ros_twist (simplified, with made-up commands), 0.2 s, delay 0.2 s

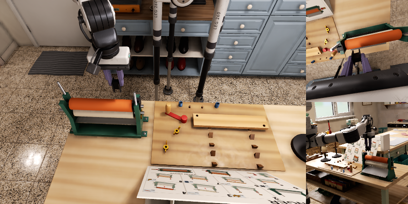R 690 -69 253, -1 0 -100, 35 -94 0, 24. Base. Camera 1031 214 707, -55 -25 -80, -38 92 -2

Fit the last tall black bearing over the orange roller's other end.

twist: {linear: {x: 0.123, y: -0.197, z: -0.002}, angular: {x: 0.01, y: 0.03, z: -0.04}}
gripper: {position: 0.016}
cmd_vel: {linear: {x: 0.000, y: 0.000}, angular: {z: 0.00}}
